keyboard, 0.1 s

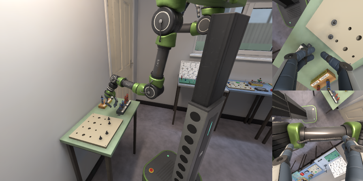R 400 -105 1109, 0 100 0, -63 0 78, 126, tips 0 -75 146, 12 74 147, -12 74 147. L -192 588 921, 11 99 3, -94 11 -31, 15, tips 0 17 145, 12 -15 147, -12 -16 146. Base. Camera 1537, 1 43 90, 100 -2 0

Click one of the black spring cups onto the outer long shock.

L> a6 f13 s9 e1 x4 thumb 0 4 2 index 0 -4 2 middle 0 -2 1
